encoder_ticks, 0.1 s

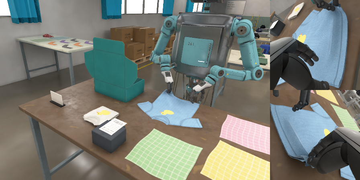R joints -2 24 -32 126 18 -73 3, 306 -97 862, -7 0 -100, 77 63 -5, 0, tips 18 45 121, 20 58 126, 5 53 123. L joints -6 27 -34 126 14 -65 4, 299 102 847, -2 0 -100, -77 64 1, 52, tips 15 -13 124, 22 -80 125, 4 -79 126. Torso joints 391. Base. Camera 1418 345 1395, -76 -50 -42, -56 83 3
2020,2324,1681,3485,2256,1222,2085,0,18,45,121,20,58,126,5,53,123,1985,2360,1657,3480,2212,1306,2098,52,15,-13,124,22,-80,125,4,-79,126,391,0,0,2048

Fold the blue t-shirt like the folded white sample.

2021,2324,1681,3484,2257,1222,2085,0,21,74,104,20,32,113,5,45,119,1981,2352,1647,3475,2196,1315,2096,51,15,-14,125,22,-79,126,4,-79,126,391,0,0,2048
